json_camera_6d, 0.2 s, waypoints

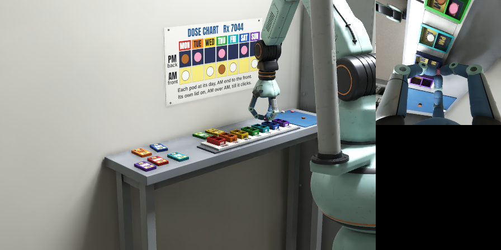R 277 -19 1960, 1 96 29, -49 -25 84, 8, tips 0 -12 132, 10 6 132, -11 6 132. Base. Camera 1416, -2 -96 -28
{"arm": {"position": [0.277, -0.019, 1.960], "rotation": [-0.871, 0.154, -0.466, -0.491, -0.245, 0.836], "gripper": 0.008, "thumb": [0.000, -0.012, 0.132], "index": [0.010, 0.006, 0.132], "middle": [-0.011, 0.006, 0.132]}, "base": [0.000, 0.000, 0.000]}

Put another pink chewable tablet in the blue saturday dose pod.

{"arm": {"position": [0.284, -0.013, 1.952], "rotation": [-0.872, 0.151, -0.466, -0.490, -0.240, 0.838], "gripper": 0.000, "thumb": [0.000, -0.008, 0.129], "index": [0.004, 0.003, 0.127], "middle": [-0.005, 0.003, 0.128]}, "base": [0.000, 0.000, 0.000]}
